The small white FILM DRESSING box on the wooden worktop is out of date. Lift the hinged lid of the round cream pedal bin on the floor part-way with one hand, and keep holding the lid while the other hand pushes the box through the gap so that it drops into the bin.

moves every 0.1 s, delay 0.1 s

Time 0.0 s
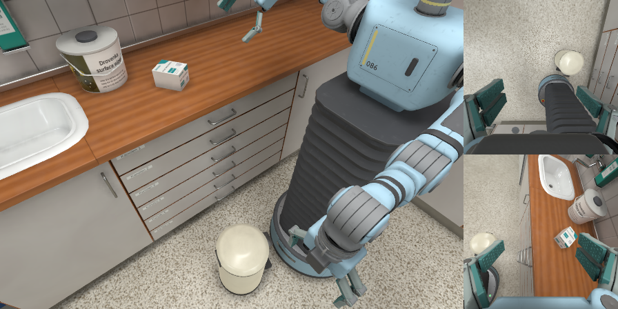C549 R499583447432573492450462578120e557531508 L543638294500600500439500579120e588599329

hold
R498500499
R489499497497501501500
R475499495493503503500
R458502494488506504500
R441509497484510505500
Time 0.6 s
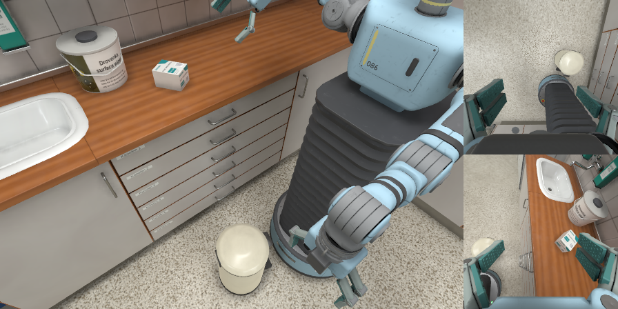C549 R492583446431571489453467582120e553534508 L543638294500600500439500579120e588599329

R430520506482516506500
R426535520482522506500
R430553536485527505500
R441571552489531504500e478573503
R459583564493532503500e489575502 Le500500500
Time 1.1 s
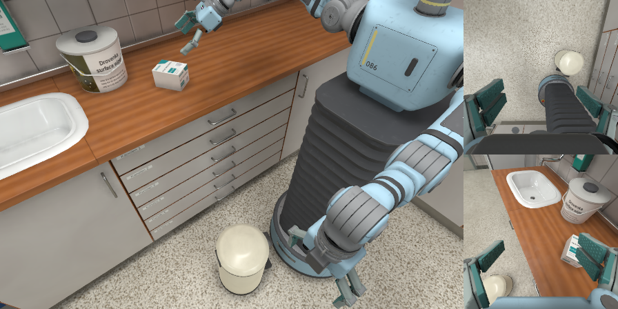C549 R455602455424564496487492599120e532561509 L542638294500600500439500579120e588599329

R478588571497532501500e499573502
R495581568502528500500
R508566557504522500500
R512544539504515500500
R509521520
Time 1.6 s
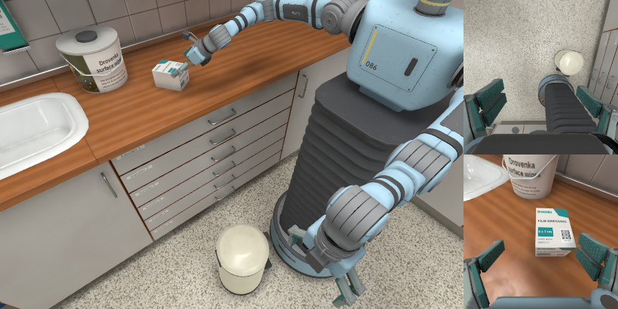C549 R448642487429564529533494594120e532593510 L543638294500600500439500579120e588599329

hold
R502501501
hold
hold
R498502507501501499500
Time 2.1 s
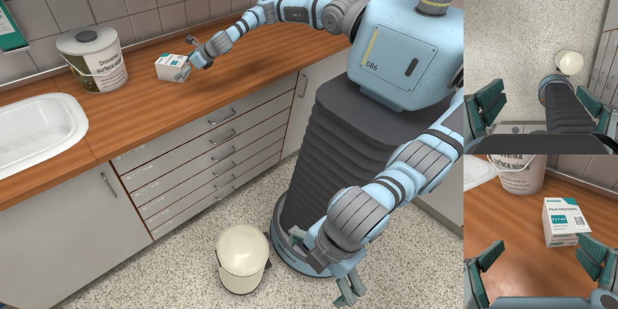C549 R449645490430564533537493593120e533596511 L543638294500600500439500579120e588599329

R496505514502501499500
R496508525505502499500
R498510534507504499500
R496511537505503499500
R492512535502500498500
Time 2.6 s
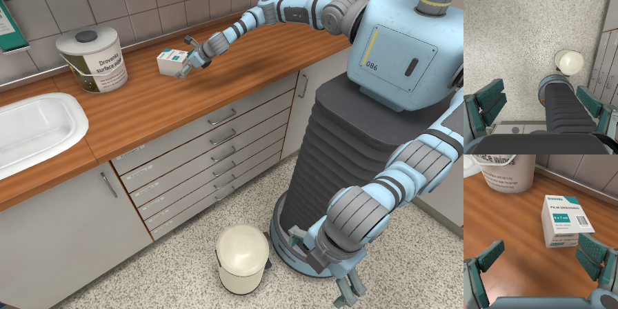C549 R447650504433562540540485590120e534596511 L543638294500600500439500579120e588599329

R487513526497497499500
R483513515492494500500
R483510507490492502500
R484508504491493504500
R488507503494495504500
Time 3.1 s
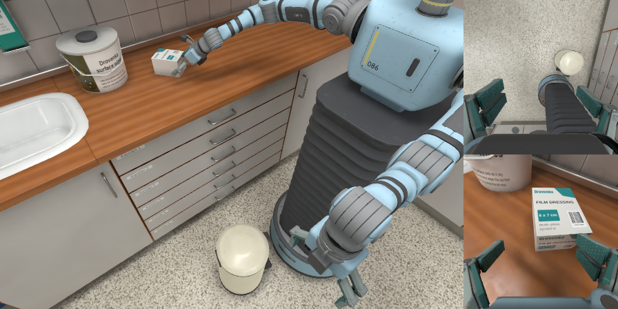C549 R440655511430566527532494595120e534596511 L543638294500600500439499579120e588599329

R492504502497496503460
R496501501498498502460
R499499500499499501460
R501499500500500500463
R500500500
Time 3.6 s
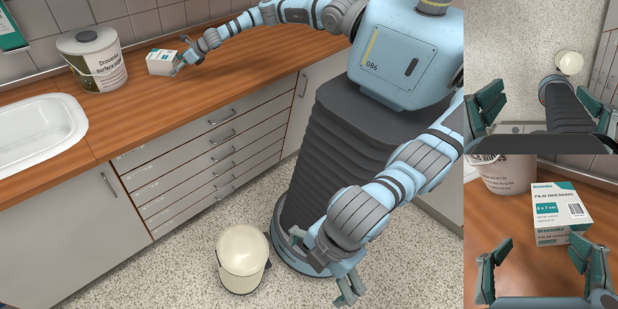C549 R437656512426564521528500596079e535598511 L543638294500600500439500579120e588599329

hold
hold
hold
hold
hold
R501499506501498502540
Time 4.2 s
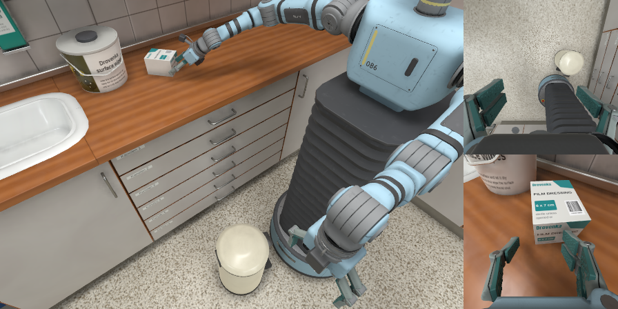C549 R437656512427564521528500596077e534598511 L543638294500600500439500579120e588599329

R502500511501496503540
R503499515501495504540
R503499517501494505528
R502500514501494504500
R500500511501496502500
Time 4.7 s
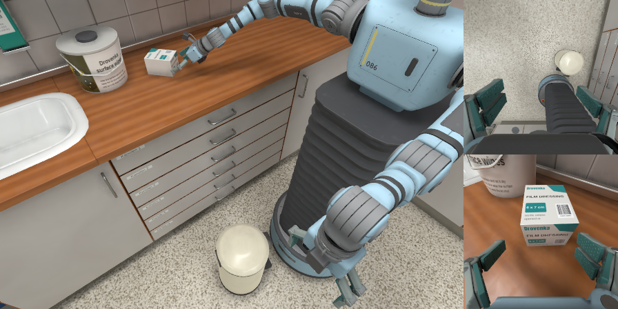C549 R438656519421559517521500598119e534590513 L543638294500600500439500579120e588599329

R494498509
R488498507
R482499505500501501500
R479501504
R479502502500500500500
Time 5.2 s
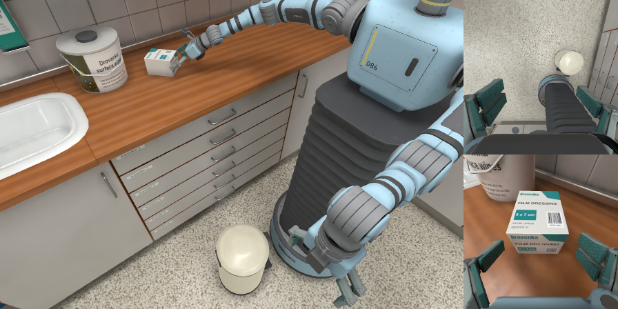C549 R432655523419557515518500598120e534603509 L543638294500600500439500579120e588599329

R481501502
R485501501
R490501500
hold
hold
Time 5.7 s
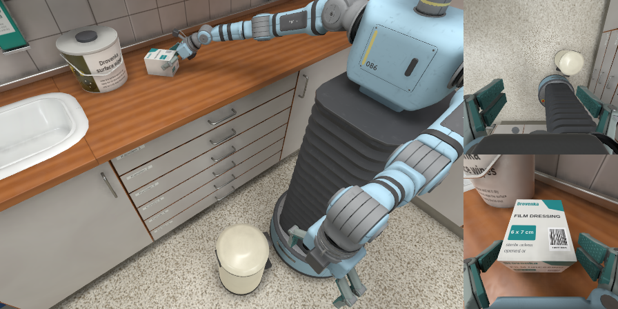C549 R425656524419558514517500599120e527608499 L543638294500600500439500579120e588599329

R500499500
R499499500500500500460
R500500500500500500460
R500500499500500500460
R500500499500500500465
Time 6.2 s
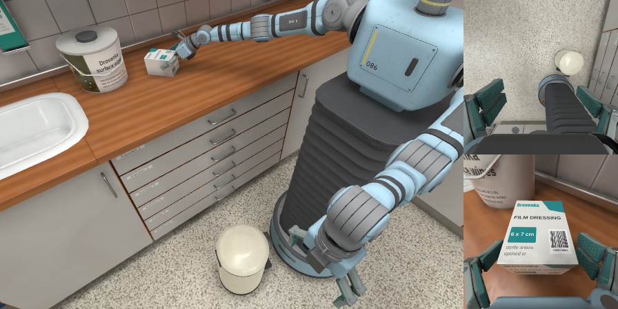C549 R424656524419558515517500598104e526608498 L543638294500600500439500579120e588599329

hold
hold
hold
hold
R499495498500499500500 L500502501501500501500
R497489493500497500500 L498505503502500501500
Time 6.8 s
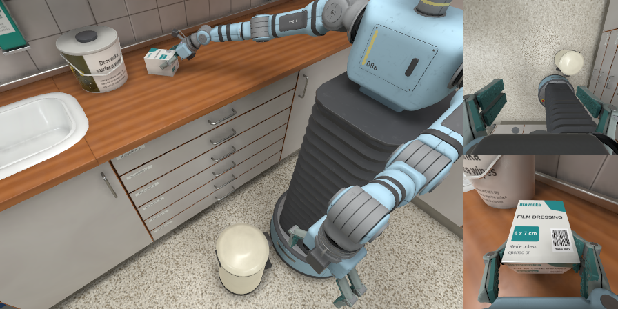C549 R424656524419557514517500598087e526608498 L543638294500600500439500579120e588599329

R496483479500493499500 L496509506503500502500
R497481465500489499500 L495513508505500504496
R501482451501485499500 L494517510506499505500
R505485441501483498500 L494520512507499506496
R511490437501482498500 L493520514507499506500
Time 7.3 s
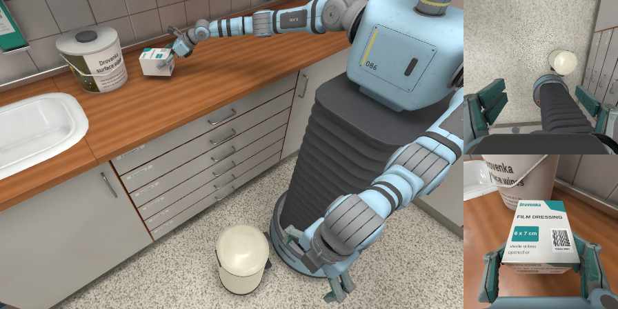C549 R423648511419559504504498600087e529605503 L540644298495600507439491579116e589602329

R515493438500482498500 L494520515507499506500
R519496439500482497500 L495520515507499506500
R523497440499482497500 L495519516507499505500
R527498441499481497500 L496519516507499505497
R529498443499480497500 L497519517506499505496
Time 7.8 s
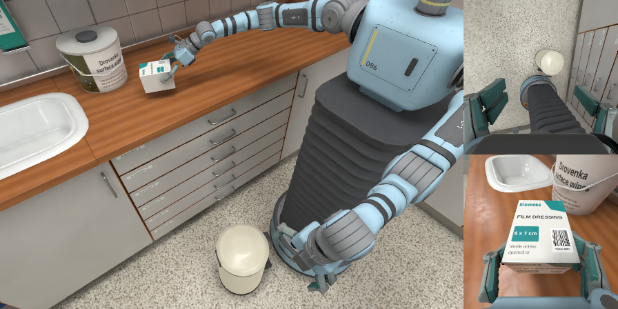C549 R431645479424562482474496596087e532600508 L537655306485597519439476575116e592610331

R532499445499480498500 L497518517506499505500
R535499447499480498500 L497518518506499505500
R539502449499479498500 L498518518506499504500
R541504452498478499500 L499518518505499504500
R545508455498477500500 L499517518505499504500
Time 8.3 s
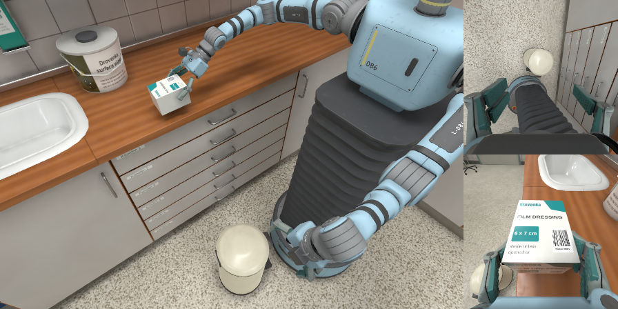C549 R448645451436564457443498582087e533596510 L535665315477593529440463571112e596619335

R547512460498477500500 L499517518505499504497
R549518466498478500500 L500517518505499504500
R551524472497479500500 L500517519505499504500
R551528480497482500500 L500516519504499504500
R552532485498484500500 L501517520504499504497
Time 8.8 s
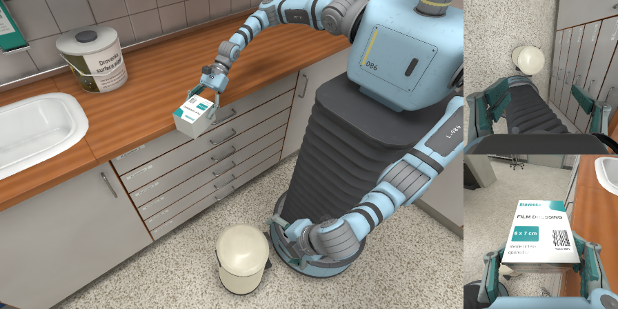C549 R472653432456561434416499554087e536599512 L534674325470588537442452566109e600628340

R553534489499486499500 L501517520504499504500
R552534492499487499500 L500517519504499503500
R552535495500488499500 L500517519503499503500
R551535497500488498500 L500516519503498504500
R550537498500488498500 L500516519503498504500
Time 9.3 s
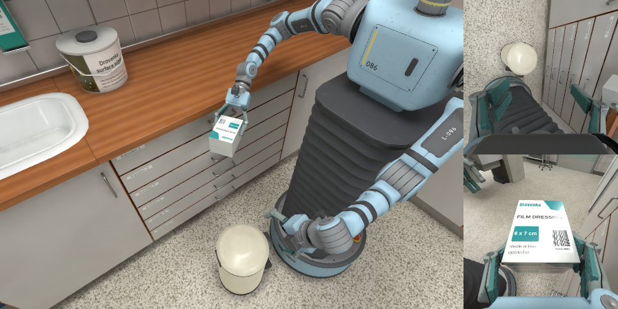C549 R499671427473560424405499533087e550614514 L534683335464583542444445562106e604635346

R548538498500489499500 L500517519503498503497
R540535498501490500500 L500515516503498503500
R532531498501490500500 L500513514502498503496
R521523498501492499500 L500509510502499502500
R511515498501495499500 L500506506
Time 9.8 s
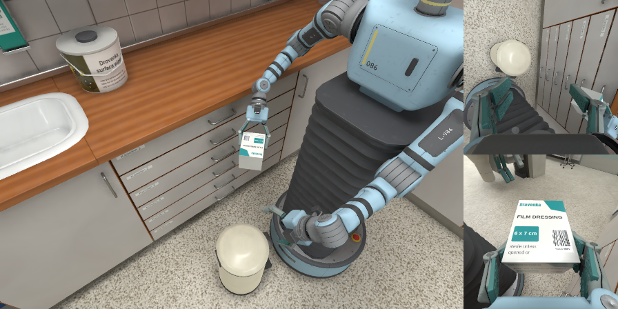C549 R521690426488560421401499514087e567629509 L534691344457579545446438557102e607640352

R505507499 L500503502
hold
hold
hold
hold
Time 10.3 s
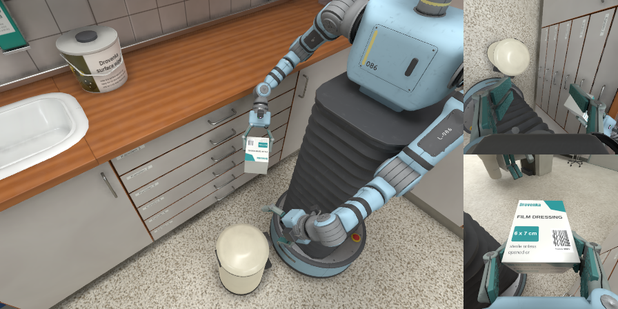C549 R524694425492561421400500510087e569632506 L534693346457578545446437556102e608640353

R500500500 L500500500
R500502500 L500502500
R500506500e500506500 L500506500e501507501
R500511500e500511501 L500511500e501513501
R500515500e499516502 L500516500e501519501
R500518500e499519501 L500519500e501521501
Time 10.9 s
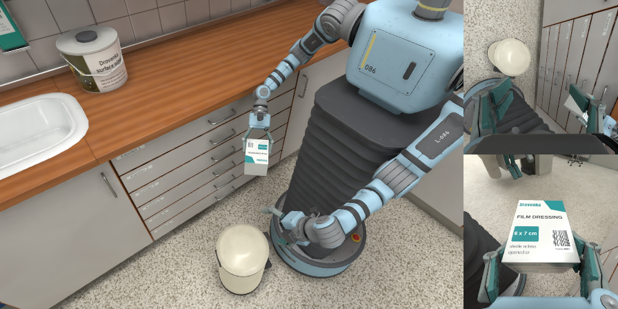C549 R524697425492561421401500510087e569634506 L534697346457578545446437556102e608642353

R500522500e500522500 L500523500e501523500
R500526500e501525498 L500526500e501523500
R500528500e502526496 L500528499e500523499
R500524500e501523499 L500524499e501522500
R500520500e500521501 L500521500e501523501
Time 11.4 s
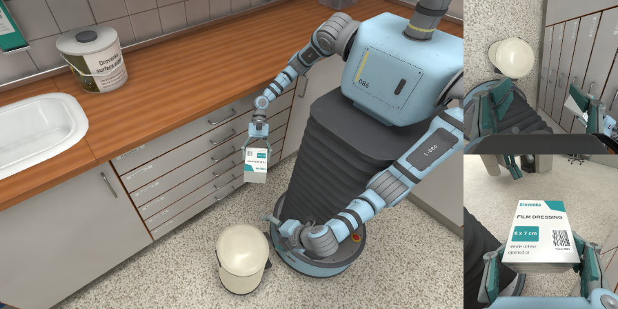C549 R524712425492561421400500510087e570649505 L534711346457578545446437556102e608656353

R500521500e500522500 L500522500e501523501
R500522500e501522499 L500522500e501522501
R500521500e500521500 L500520500e501522501
R500520500e500520501 L500520500e501522501
R501521500e500522500 L501522500e501523501
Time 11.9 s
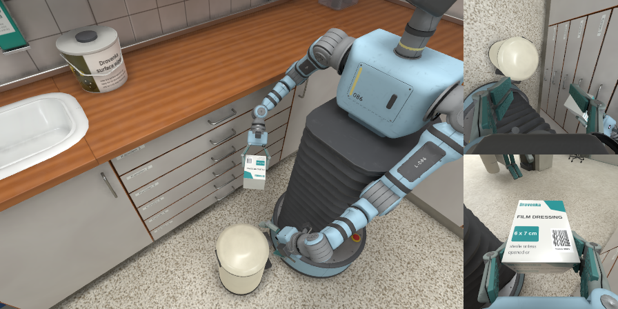C549 R524722425492561421401500510087e570659505 L533722346457578545446437556102e608666353

R501522500e501522500 L501523500e501523500
R500521500e500521501 L500521500e501522500
R500521500e500521500 L500521500e501522500
R500521500e500522500 L500522500e501522500
R500522500e500522500 L500522500e501522500
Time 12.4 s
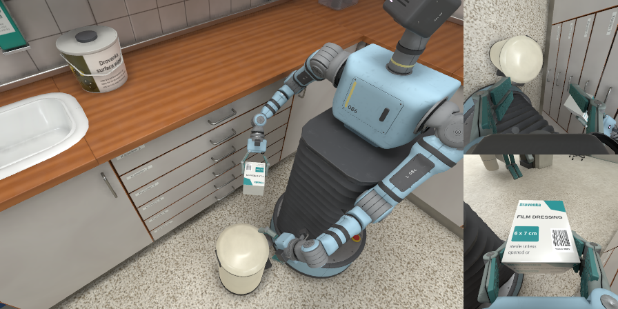C549 R524734425492561421400500510087e570670505 L534733346457578545446437556101e608677353

R500521500e500522500 L500522500e501522500
R500520500e500521500 L500521500e501522501
R500520500e500520501 L500520500e501522501
R500520500e500521501 L500520500e501522501
R500522500e500522500 L500523500e501523500
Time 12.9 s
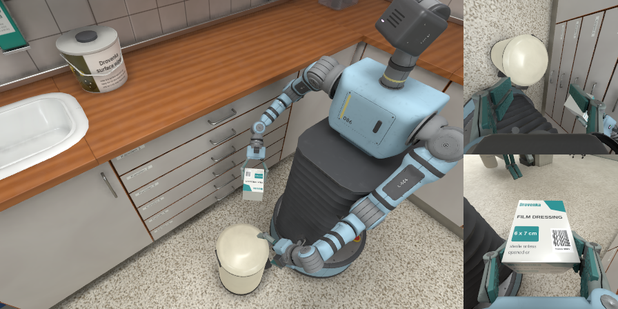C549 R524745425492561421401500510087e570682505 L534745346457578545446437556102e608689353

R500524500e501523499 L500524500e501523500
R500522500e501522500 L500522499e501522500
R501520500e500521501 L500521500e501523501
R501517500e499519503 L500518500e501524501
R500514500e498516504 L500514500e502521502
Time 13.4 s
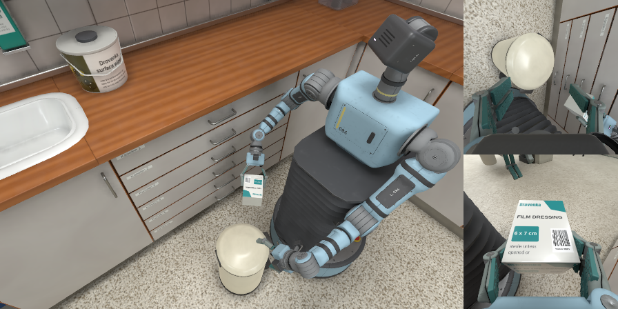C549 R524757425492561421401500510087e570694505 L534757346457578545446437556102e608701353

R500509500e499510502 L500509500e501513501
hold
hold
hold
hold
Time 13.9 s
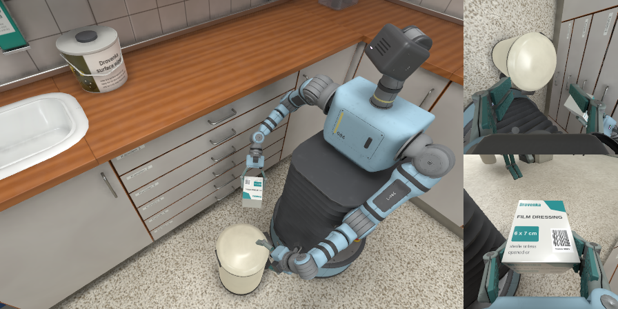C549 R524760425492561421401500510087e569698506 L534760346457578545446437556102e608707353

R500501500
R500504500e500504500 L500505500e501505500
R500511500e500511500 L500512500e501512500
R500516500e500516500 L501517500e501518500
R500516500e500517500 L500516499e501518500
R500510500e500511500 L500510499e501512500
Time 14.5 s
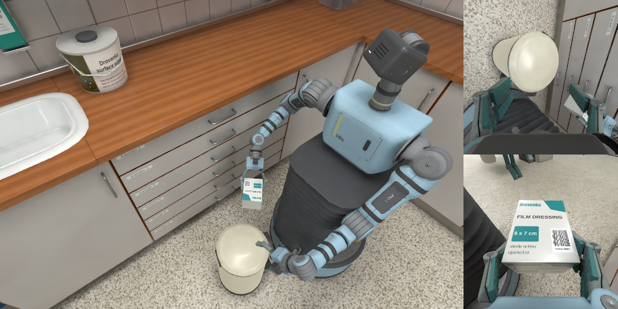C549 R524765425492561421401500510087e569704506 L534765346457578545446437556102e608713353

L500503500
hold
hold
hold
L500502500
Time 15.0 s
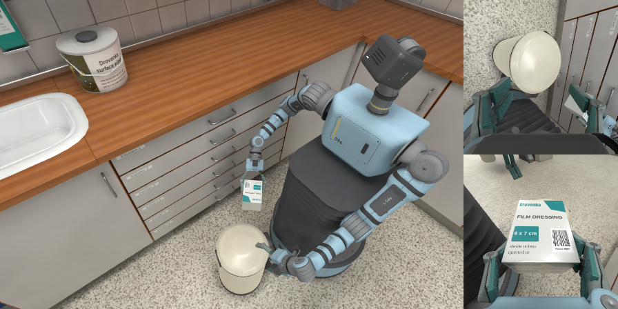C549 R524767425492561421400500510087e569705506 L534767346457578545446437556101e608714353

L498508502500501501500
L497514505500502501500
L496520508500504501500
L497523509500504500500
L499520508499503500500
